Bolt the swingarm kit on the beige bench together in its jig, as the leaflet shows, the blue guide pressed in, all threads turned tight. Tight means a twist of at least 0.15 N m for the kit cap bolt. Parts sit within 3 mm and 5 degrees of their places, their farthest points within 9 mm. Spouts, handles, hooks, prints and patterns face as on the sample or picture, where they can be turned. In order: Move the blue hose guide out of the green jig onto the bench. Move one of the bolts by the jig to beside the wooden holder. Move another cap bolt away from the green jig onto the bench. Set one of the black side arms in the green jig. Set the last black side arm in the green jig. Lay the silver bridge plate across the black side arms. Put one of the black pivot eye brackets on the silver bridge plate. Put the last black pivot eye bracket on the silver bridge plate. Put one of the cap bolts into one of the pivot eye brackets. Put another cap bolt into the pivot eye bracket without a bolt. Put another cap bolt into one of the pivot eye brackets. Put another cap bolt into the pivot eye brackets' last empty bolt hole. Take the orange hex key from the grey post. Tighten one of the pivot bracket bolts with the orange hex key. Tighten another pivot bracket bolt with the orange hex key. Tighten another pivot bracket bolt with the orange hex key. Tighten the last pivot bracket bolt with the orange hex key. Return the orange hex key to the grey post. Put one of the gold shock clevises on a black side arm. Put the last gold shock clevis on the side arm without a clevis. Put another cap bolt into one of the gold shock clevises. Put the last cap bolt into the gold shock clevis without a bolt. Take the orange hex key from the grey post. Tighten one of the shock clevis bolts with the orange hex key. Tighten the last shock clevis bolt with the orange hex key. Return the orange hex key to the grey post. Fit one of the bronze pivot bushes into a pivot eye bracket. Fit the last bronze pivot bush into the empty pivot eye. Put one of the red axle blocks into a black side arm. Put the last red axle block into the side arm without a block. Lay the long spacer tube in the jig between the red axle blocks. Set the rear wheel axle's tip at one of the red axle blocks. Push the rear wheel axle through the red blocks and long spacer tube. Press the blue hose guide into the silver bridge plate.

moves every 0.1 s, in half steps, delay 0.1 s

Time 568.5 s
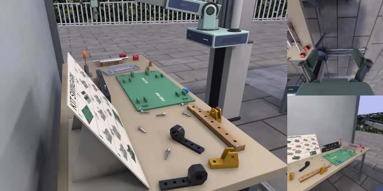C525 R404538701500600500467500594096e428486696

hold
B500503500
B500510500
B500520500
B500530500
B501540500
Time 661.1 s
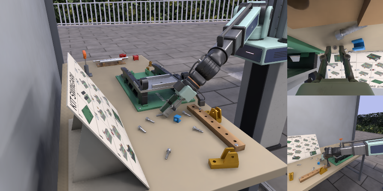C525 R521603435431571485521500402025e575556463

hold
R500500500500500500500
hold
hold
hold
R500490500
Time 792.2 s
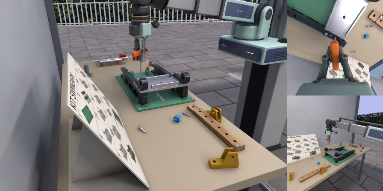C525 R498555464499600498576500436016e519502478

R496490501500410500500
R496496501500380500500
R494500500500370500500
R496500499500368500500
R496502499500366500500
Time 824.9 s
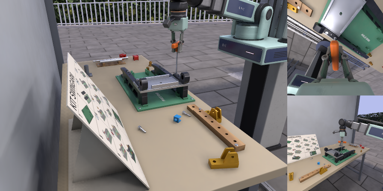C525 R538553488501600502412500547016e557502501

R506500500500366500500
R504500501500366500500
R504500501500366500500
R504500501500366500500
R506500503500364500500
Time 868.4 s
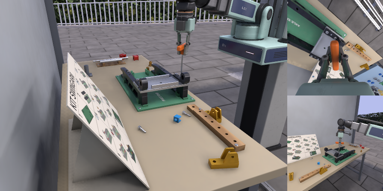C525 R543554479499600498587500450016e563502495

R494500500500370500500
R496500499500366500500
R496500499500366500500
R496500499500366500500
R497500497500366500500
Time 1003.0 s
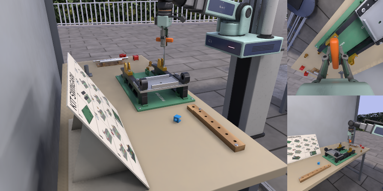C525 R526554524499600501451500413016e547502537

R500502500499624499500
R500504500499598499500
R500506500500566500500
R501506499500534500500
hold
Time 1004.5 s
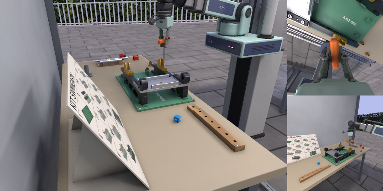C525 R527555524501600501434500575016e547503537

R500500500500638500500
R499500499500636500500
R499500499500636500500
R499500499500636500500
R499500499500638500500
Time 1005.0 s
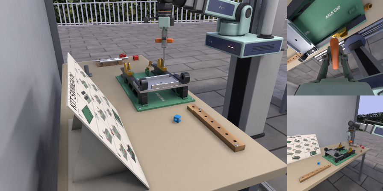C525 R527555524501600500530500596016e547503537

R499500499500638500500
R500500500499638501500
R500500500499636501500
R500500500500636500500
R499500499500636500500
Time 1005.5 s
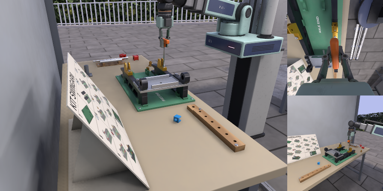C525 R527555523500600499597501524016e547503538

R497500500500638500500
R499500501500630500500
R499500501500592500500
R500500500500548500500
hold
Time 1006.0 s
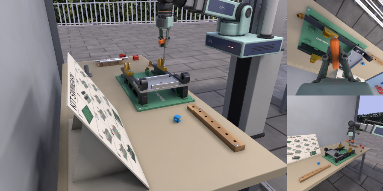C525 R526555524499600499576500435016e547503537

hold
hold
R500500500500488500500
R500498500500480500500
R500492500500480500500
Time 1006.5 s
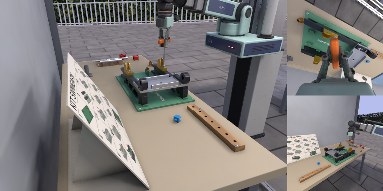C525 R527555523499600499573500432016e548503537

R500486500500482500500
R500486500500452500500
R501492499500412500500
R501498499500380500500
R501500499500370500500
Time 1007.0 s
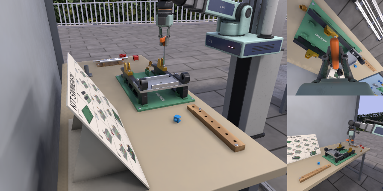C525 R527553523499600499593500464016e547502537

R500500500500366500500
R501500501500366500500
R501500501500366500500
R501500501500366500500
R501500501500366500500
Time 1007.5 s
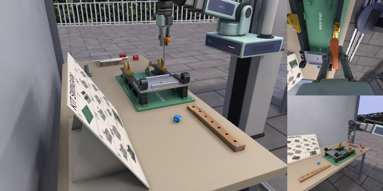C525 R527553523500600499581500559016e547502537

R500500500500366500500
R501502501500366500500
R499502501500366500500
R500500503500366500500
R499500501500366500500
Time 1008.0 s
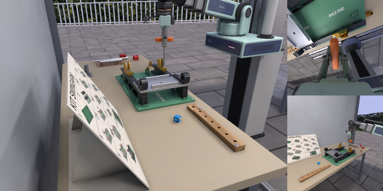C525 R527554524501600499494501600016e547502537

R500500500500364500500
R500500500500364500500
R500500500500366500500
R499500501499366501500
R499500501499366501500
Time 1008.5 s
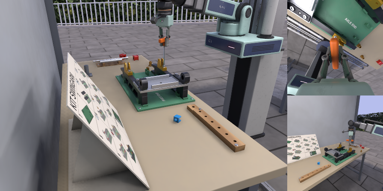C525 R527554524501600501412501548016e547502537

R499500501499364501500
R500500500501366501500
R499500499501366501500
R499502499501366501500
R499502499500364500500
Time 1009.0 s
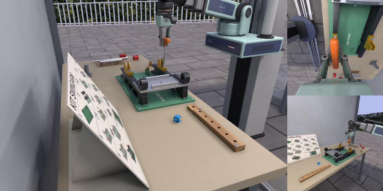C525 R527554524500600501413500452016e547502537

R500500500500364500500
R500500500500372500500
R500502500500410500500
R499504499500456500500
R499506499500498500500
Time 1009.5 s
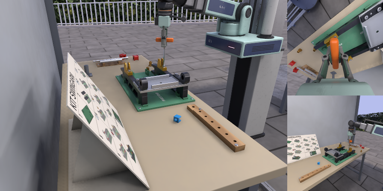C525 R526555524499600500481500402016e548503537

R500506500500524500500
R500504500500562500500
R501502501500598500500
R500502500500624500500
R500502500500632500500
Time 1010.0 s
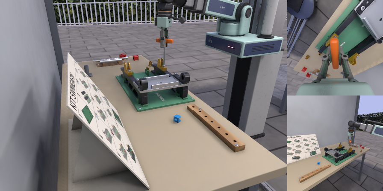C525 R526555524499600501446500416016e547503537

R500502500500634500500
R500502500500634500500
R503500500499634501500
R501500499499634501500
R501500499499636501500
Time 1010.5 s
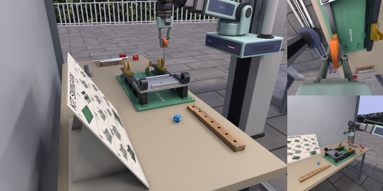C525 R527555524500600501400500500016e547503537

R500500500499636499500
R500500500499634499500
R501500499500634500500
R501500499500634500500
R500500497500634500500
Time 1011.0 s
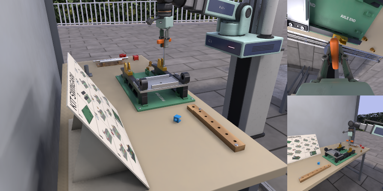C525 R527555524501600500446500584016e547503537

R499500499497634500500
R499500499499634501500
R499500499499636501500
R499500499500636500500
R499500499500634500500
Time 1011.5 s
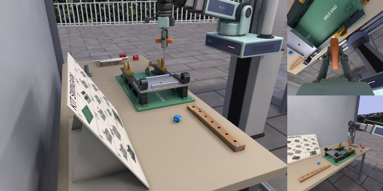C525 R527556524501600499543500590016e547504537

R499500499499634501500
R500500500499634501500
R500500500499634501500
R499500499499634501500
R499500499500634500500
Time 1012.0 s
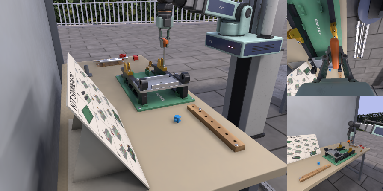C525 R527556523500600499599500513016e547504537

R497500500500636500500
R497500500499628499500
R499500501499590501500
R500500500499546501500
hold
